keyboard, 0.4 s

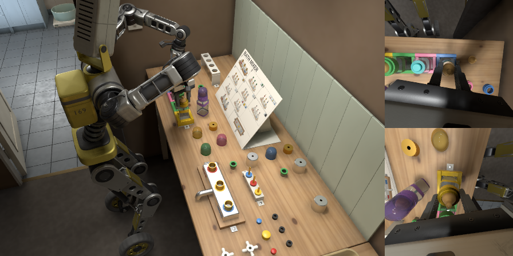R -68 953 1174, 0 100 0, -84 0 -55, 49. L -136 917 1411, -34 94 -3, -8 0 100, 27. Base. Camera 1076, -2 69 72, 100 3 0

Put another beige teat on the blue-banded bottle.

R> z10 L> f5 w1 x3
